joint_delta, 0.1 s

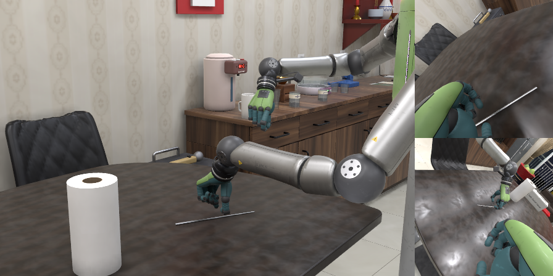R joints 30 67 -37 101 102 -69 -62, 450 -318 167, 0 1 -100, 18 98 1, 16, tips 17 25 106, 17 69 107, 6 43 74, -10 40 66, -21 39 59. L joints 34 20 -48 80 52 -57 -23, 559 40 21, 0 0 -100, -53 85 0, 15, tips 17 -26 106, 17 -68 108, 6 -43 74, -10 -40 66, -21 -39 59. Camera 403 1283 522, 14 -96 -23, -99 -15 0

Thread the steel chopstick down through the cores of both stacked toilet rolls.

R500500500500500500500501t501500501i500500500m500500500r500500499l501500500 L542493515414558505423501t500500500i500500500m500500499r500500500l501500500
